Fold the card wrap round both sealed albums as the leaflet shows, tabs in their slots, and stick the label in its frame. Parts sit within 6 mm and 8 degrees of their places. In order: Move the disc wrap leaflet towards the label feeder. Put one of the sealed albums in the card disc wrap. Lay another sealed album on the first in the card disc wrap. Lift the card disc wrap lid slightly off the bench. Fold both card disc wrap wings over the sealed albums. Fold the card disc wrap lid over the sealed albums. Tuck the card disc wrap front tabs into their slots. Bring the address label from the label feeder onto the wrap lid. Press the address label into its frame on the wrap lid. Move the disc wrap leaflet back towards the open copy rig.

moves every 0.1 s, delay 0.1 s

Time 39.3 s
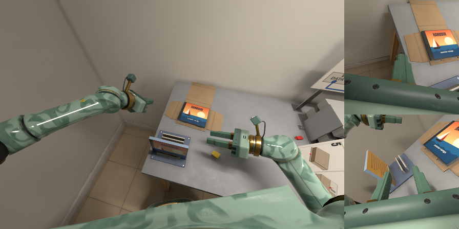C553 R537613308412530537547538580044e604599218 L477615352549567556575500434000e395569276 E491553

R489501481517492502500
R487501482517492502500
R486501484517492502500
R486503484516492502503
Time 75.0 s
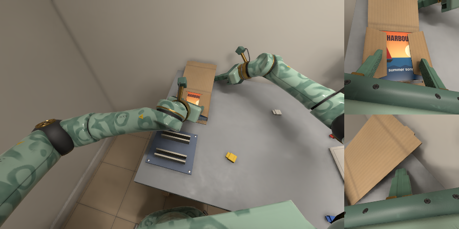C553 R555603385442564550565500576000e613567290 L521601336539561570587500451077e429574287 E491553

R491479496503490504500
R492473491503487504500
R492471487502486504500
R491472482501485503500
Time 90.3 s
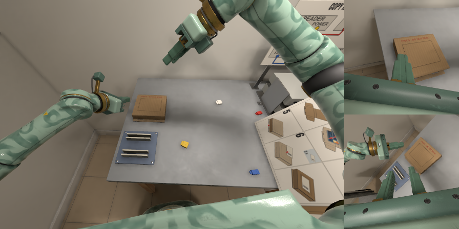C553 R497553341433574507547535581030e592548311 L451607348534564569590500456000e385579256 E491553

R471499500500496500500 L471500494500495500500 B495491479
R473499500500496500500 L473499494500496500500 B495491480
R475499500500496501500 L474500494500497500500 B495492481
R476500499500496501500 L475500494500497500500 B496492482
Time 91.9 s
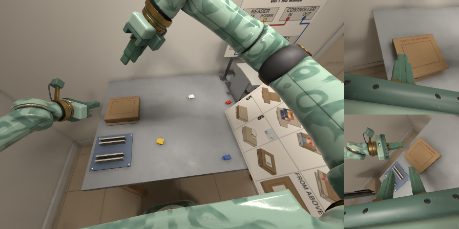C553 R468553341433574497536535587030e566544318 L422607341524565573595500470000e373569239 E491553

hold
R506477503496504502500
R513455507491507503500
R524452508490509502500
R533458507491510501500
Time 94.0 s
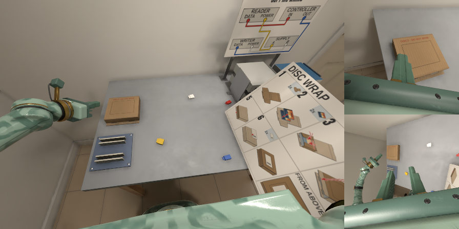C553 R560515348437574523576555534030e620526291 L422607341524565573595499469000e372569239 E491553

R554506500501511500500
R554508500502511501500
R553510499503511502500
R553512498503512502500
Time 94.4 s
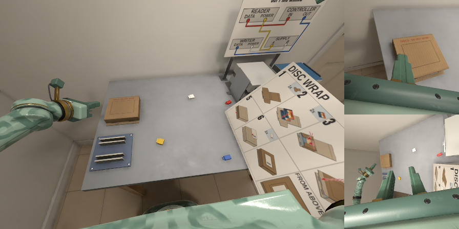C553 R585518349440572535580556522030e629529279 L422607341524565573595499469000e372569239 E491553

R552515498504513502500
R550518497505513503500
R549521496505513505500
R547524495505514506500
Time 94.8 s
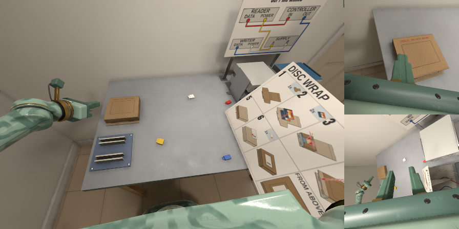C553 R608525348445567550581558510030e636533264 L422607341524565573595499469000e372569239 E491553

R544528494505514508500
R539530492506515509500
R533533491506515509500
R526534489506515510500e500507462
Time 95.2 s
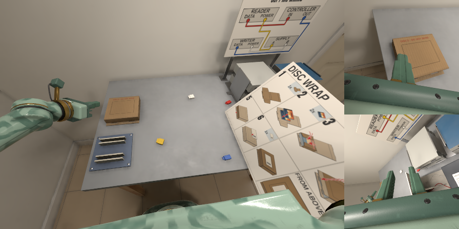C553 R628537346451556566574567498030e640532243 L422607341524565573595499469000e372569239 E491553

R520536488505514512500
R515537487505514512500
R511539486504514512500
R507539484503514512500
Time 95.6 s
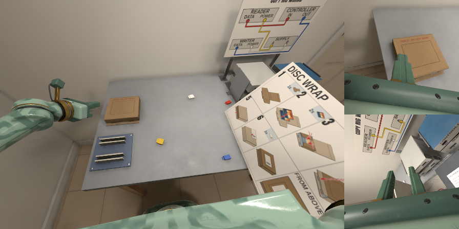C553 R637554341459542581560579489030e639536227 L422607341524565573595500470000e372569239 E491553

R503539483502514512500
R500540481501513512500
R499541479500513512500e489522474
R498541478499514512500e487523474
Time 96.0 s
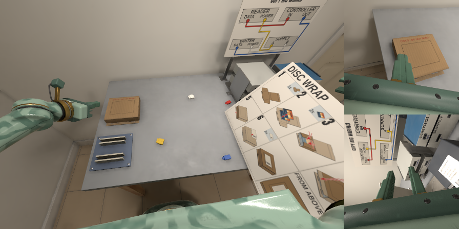C553 R639572333470532590540590481030e636544215 L422607341524565573595500470000e373569239 E491553

R496540477498515512500e486519474
R496540475497515511500e485515477
R497540473495514510500e485513478 Le501501500
R499537474495513509500e485512480
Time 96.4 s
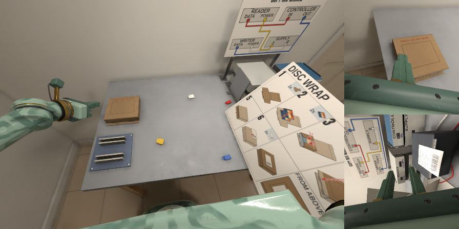C553 R638590323485530594518594472030e629553203 L422607341524565573595500470000e372569239 E491553

R499522484497508506500e492504489
R500507495e499499498
Re501499501
hold
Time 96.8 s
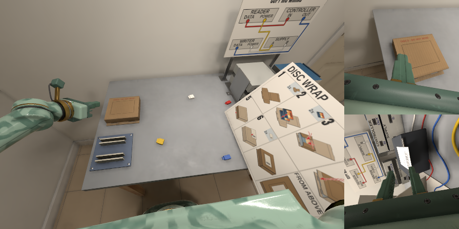C553 R638601316494534594505594467030e625556198 L422607341524565573595500470000e373569239 E491553

hold
hold
hold
R505512507500501500500
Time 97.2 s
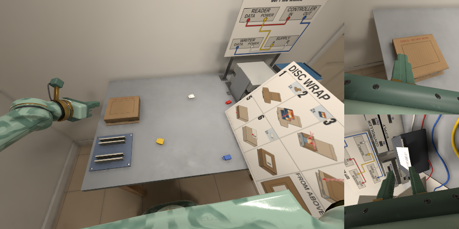C553 R638600316494534594505594466030e625556198 L422607341524565573595500470000e373569239 E491553

R509522513
R506516514
R501506513
R499502512
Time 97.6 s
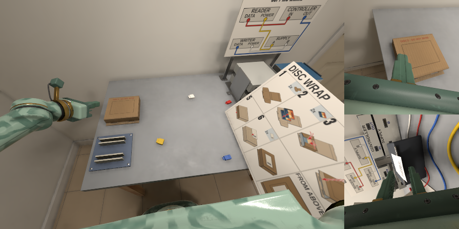C553 R640607320494534594505594467030e626561203 L422607341524565573595500470000e372569239 E491553

R499501511
R500501507
hold
hold
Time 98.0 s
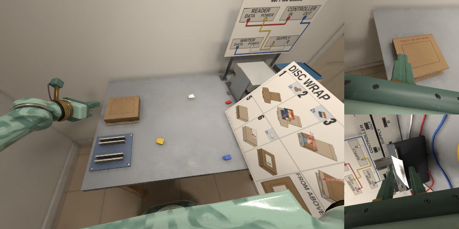C553 R640607325494534594505594466030e628562207 L422607341524565573595500470000e372569239 E491553

R500499499500500499470
hold
R500500500
hold
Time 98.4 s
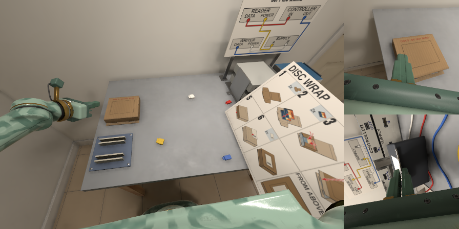C553 R640607325495534594506594466000e629562207 L422607341524565573595500470000e372569239 E491553

R500498500
R500490501
R500479502
R500468502
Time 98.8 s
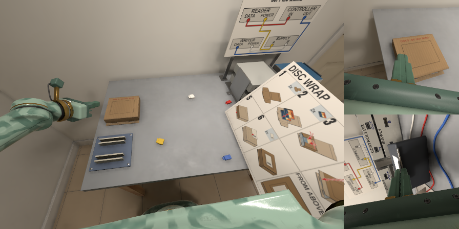C553 R640605325495534594506594466000e629560207 L422607341524565573595500470000e372569239 E491553

R499461503500499501500
R497467511501492500500
R495476519502485500500
R496474520502482500500
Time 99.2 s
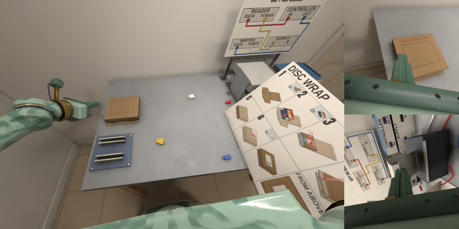C553 R640591328490534594508594467000e633548209 L422607341524564573595500470000e373569239 E491553

R497467517502481499500
R496458514502481498500e508491522
R495452513501482498500
R493449511501483497500
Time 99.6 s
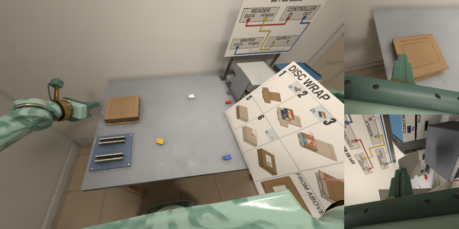C553 R638576336464532588518595473000e637545219 L422607341524565573595500470000e373569239 E491553

R490448510501484497500
R487448508500486497500
R484448507500487497500
R481449507500488496500e503493526
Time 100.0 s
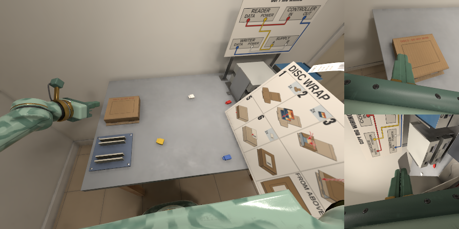C553 R633553340446533577528594479000e639538229 L422607341524565573595500470000e372569239 E491553

R478451507500488496500e502495529
R474452507500489495500e500494530
R470455507499489495500
R465459507499490495500
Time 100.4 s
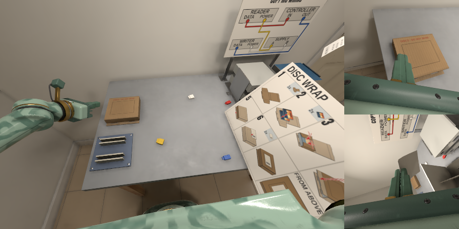C553 R623532343435538566538591485000e640535242 L422607341524565573595500470000e373569239 E491553

R462462507499490494500
R458468507499491494500
R455473508499492494500
R451478507499492494500
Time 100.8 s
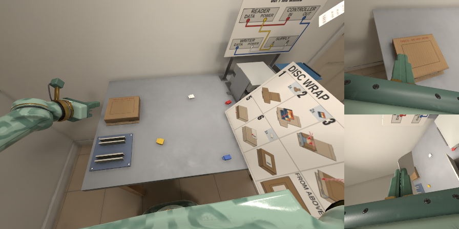C553 R607515346430545555548587489000e638533258 L422607341523565573595500470000e373569239 E491553

R449482507499492494500e486490533
R448488507499492495500e485489531
R447493506499493495500e485489529 Le500499500
R447499506498494495500
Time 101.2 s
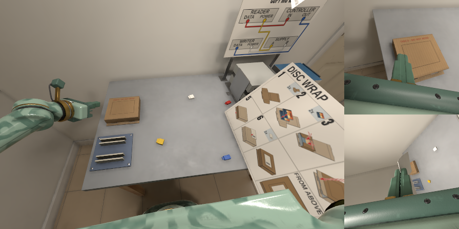C553 R584508350428553545557582494000e632530274 L422608342523565573595500470000e373569239 E491553

R447502506498494495500
R447506505499495495500
R447509504499495495500
R448513504498495496500
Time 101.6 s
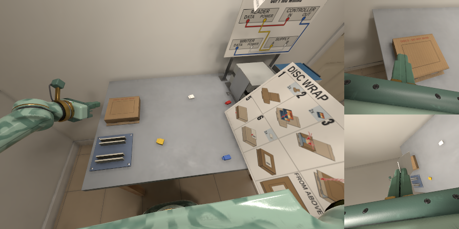C553 R560509353429560537564577497000e624526286 L422608341523565573595500470000e373569239 E491553

R449516504498495496500
R450518503498496497500
R450520503499496497500
R451522502499496497500
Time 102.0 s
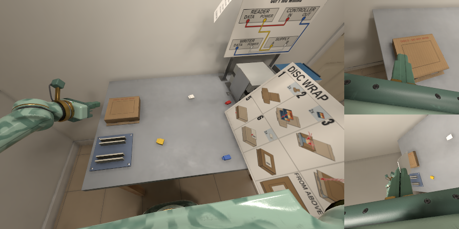C553 R537516355431566529569573499000e613525297 L422608341523565573595500470000e373569239 E491553

R452524502498496497500
R453525501498497497500e475502517
R454527501499497498500
R455528500499497498500
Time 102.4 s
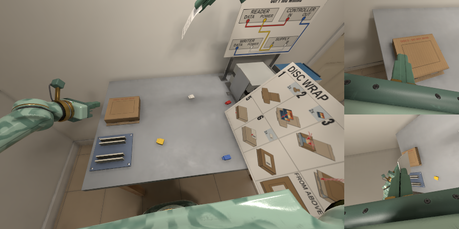C553 R515526356433570524573569501000e601526306 L422607341523565573595500470000e373569239 E491553

R456530500498497498500
R456531499498497498500
R456532499498497498500
R458532499499497499500
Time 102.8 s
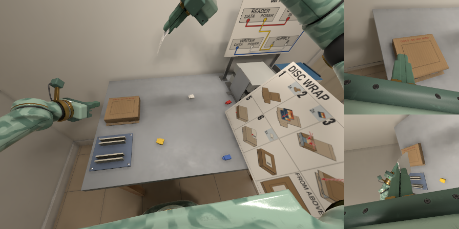C553 R495540356434573518575566503000e588530313 L422607341523565573595500470000e373569239 E491553

R460534498499497499500
R460536498499497499500
R460536498499497500500
R461536497498498500500
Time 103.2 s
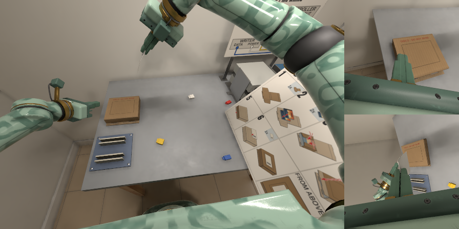C553 R476555355436575513576564505000e573536317 L422607341523565573595500470000e373569239 E491553

R462538497498498499500
R463538496499498500500
R464539496499498500500
R465540496499498500500
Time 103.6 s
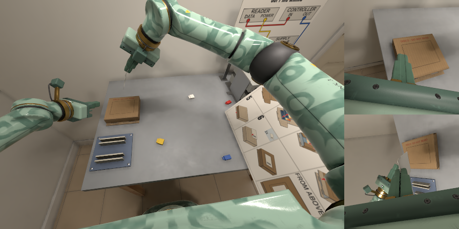C553 R458572354436576508577564506000e558544318 L422607341523565573595500470000e373569239 E491553

R465540495499497500500
R466541495499497500500
R468539495499498501500
R481523497
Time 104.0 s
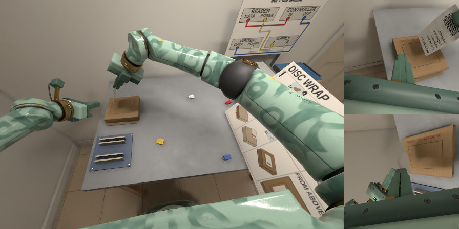C553 R442591352436577503577564508000e540552314 L422607341523565573595500470000e373569239 E491553

R495507500
R502500501
hold
R502501500 L500500500
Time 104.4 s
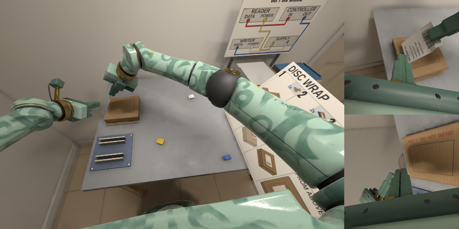C553 R437597351435576502576564509000e534555311 L422607341524565573595500470000e372569239 E491553

R508509501 L500502505
R514516501 L501504509
R512514501 L502505511
R508509500 L502505511
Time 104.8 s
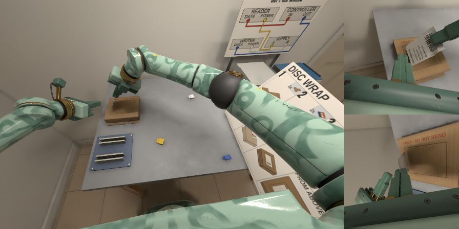C553 R441601351435576503576564509000e538558312 L422608343524565573595499470000e374570240 E491553

R509509500 L501506510
R513512500 L501507510
R513514501 L503507510
R510514501 L504507509501501500500
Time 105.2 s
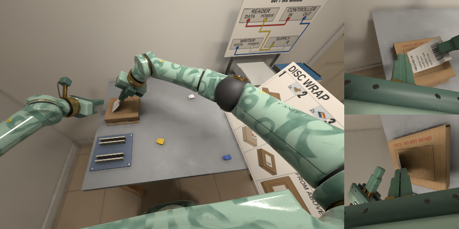C553 R445606352435576503576564509000e543561312 L423611348524565572595499469000e376573244 E491553

R507515500 L504508506
R505513500 L505508504
R503508500 L504505502
hold
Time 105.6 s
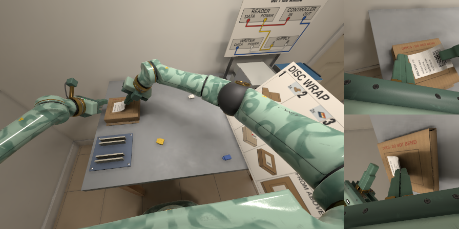C553 R448612352435576503576564509000e545565311 L425615351525564573595500468000e379575247 E491553

hold
R500499499
hold
L503500500
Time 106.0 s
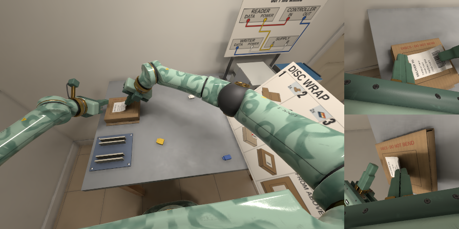C553 R449613352435576503576564508000e545565311 L425616352525564573595500468000e379576247 E491553

L515502501
L526505502
L519507502
L506507501
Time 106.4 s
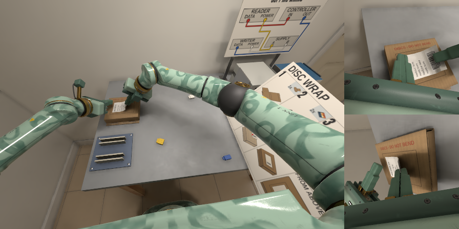C553 R449613352435576503576564508000e545565311 L431617352524564573595500468000e382579249 E491553

L501507499
R500499500500500500514 L500506499
R500499500 L500503500
R499498499
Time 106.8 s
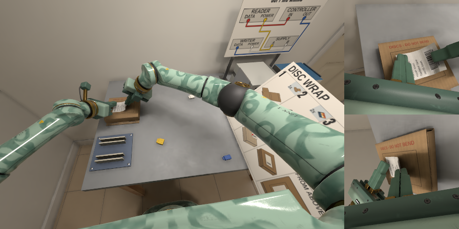C553 R449613352435576503576564508011e545565311 L433620353525564573595500468000e383581250 E491553

hold
R500498499
R505496500
R509494500
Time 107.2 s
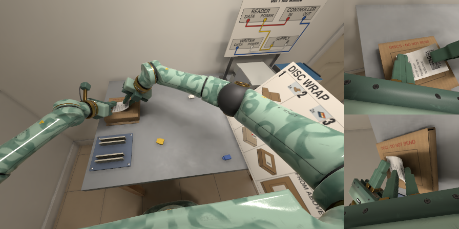C553 R448612352435576503576564508014e545565311 L433620353525564573595500468000e383581250 E491553

R511492500
R510494499500500500486
R500503497
R491514495
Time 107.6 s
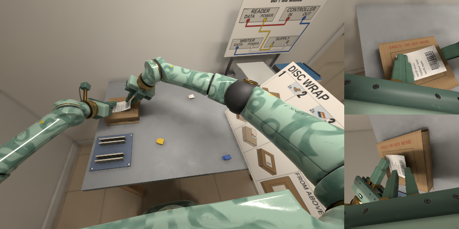C553 R452610352435576503576564509004e550564313 L433620353525564573595500468000e383581250 E491553

R491516495
R496512498
R500510500
R501510500
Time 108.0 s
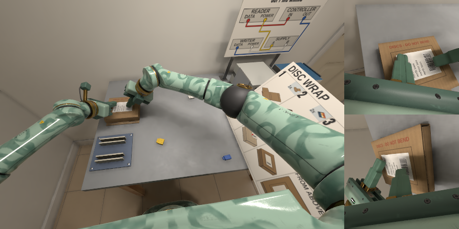C553 R450616350435576503576564509000e547567311 L433620353525564573595500468000e383581250 E491553

R500506500 L506501500
L513501501
L517501503
L519501503
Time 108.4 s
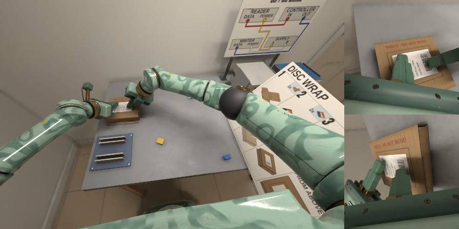C553 R450617351435576503576565509000e547568311 L435620353524564573595500468000e385582251 E491553

L520501502
L520501502
L520501503
L519501503
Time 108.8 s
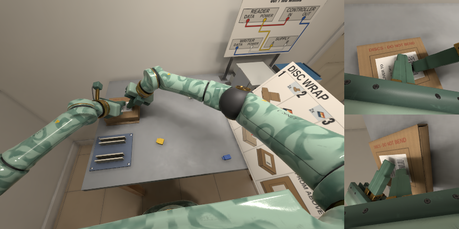C553 R450617351435576503576565509000e547568311 L444620354524564573595500468000e389585255 E491553

L511501501
hold
hold
R499498500 L503494498
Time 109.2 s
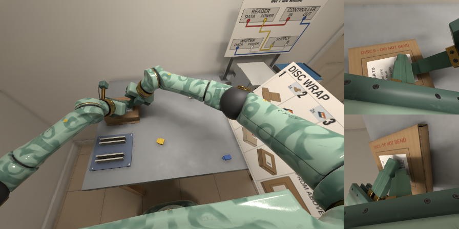C553 R450617350435576503576565508000e547568311 L448620355523564573595501469000e392587257 E491553

R501488500 L497486496499501499510e494495498
R510471500500499499500 L488476493
R521457499499497499500 L481472487500501499540
R526451497498496499500 L474472485500500500538
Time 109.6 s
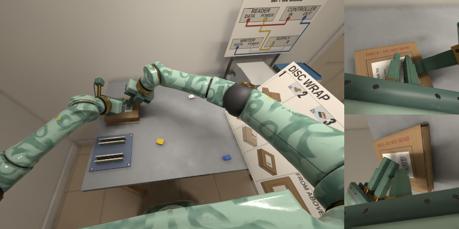C553 R452611350435576502576564509000e550564312 L445615353524564573595500469010e390584255 E491553

R527451498499497500500 L472477485500500500540
R527451499499497499500 L469481485500500500540
R528451499499497499510 L468483484500501500533
R530452499500497499506 L468485484
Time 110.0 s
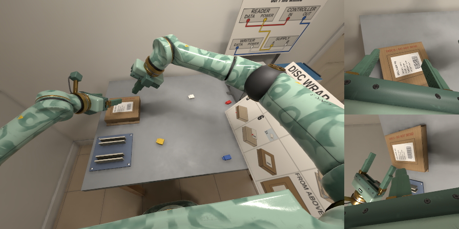C553 R463590349436577498576564511000e562554316 L433605347524564573595500469088e378575248 E491553

R531454498500497499500 L471487485
R534454498500498499505 L482492491
R536456497501498498510
R538460496 L500499500
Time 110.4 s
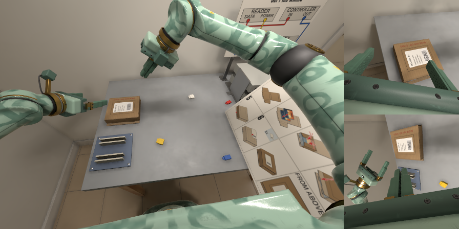C553 R477569349437578496577563514003e574542317 L421599341524564573595500468110e371565239 E491553

R541462494501499498506
R543464492502499498500
R546467490502500498504
R548472489502501498500
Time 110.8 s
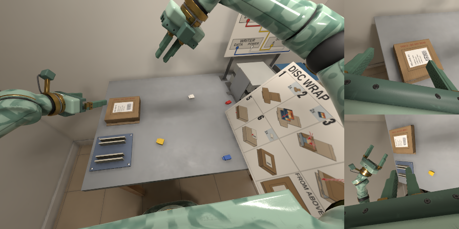C553 R495553347439579498578560517018e588533314 L421599341524564573595500468110e371565239 E491553

R549475488502501498505
R550478486502501498500
R551482484503501498505
R552486483503501498500
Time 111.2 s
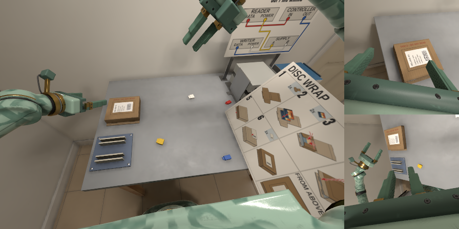C553 R516542342441581502580558518027e604528305 L421599341524564573595500468110e371565239 E491553

R552488482503502498504
R552491482503502498500
R553493481503502498504
R553496480503503499500
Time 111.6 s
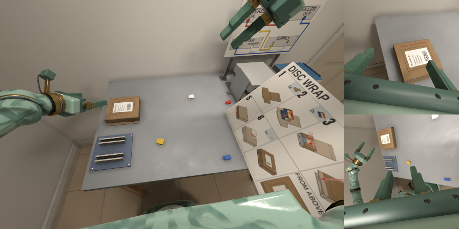C553 R539537335443582508582555518036e620528291 L421599341524564573595500468110e371565239 E491553

R552498480503503499504
R552501480503503498500
R551502480503503498505
R552504480503504499500
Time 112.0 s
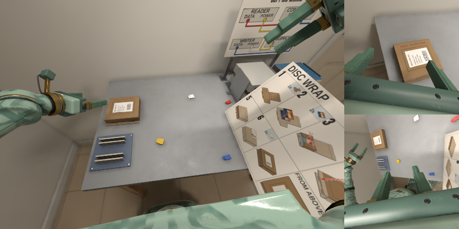C553 R562536326445582515583553517044e633530272 L421599341524564573595500468110e371565239 E491553

R552507480504504499500
R551509479505505499500
R550511480504505499500
R550514481505506499500
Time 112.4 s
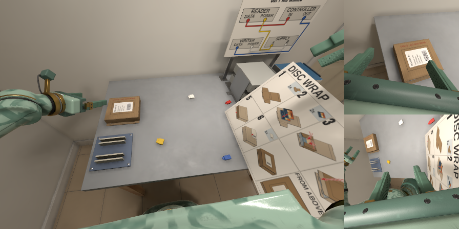C553 R585539318447581525585551515049e639535250 L421599341524564573595500468110e371565239 E491553

R548517483506507500500e499512449
R545523487508508501500 Le501503500
R540526491508509501500
R524517495505506500500 L500501500
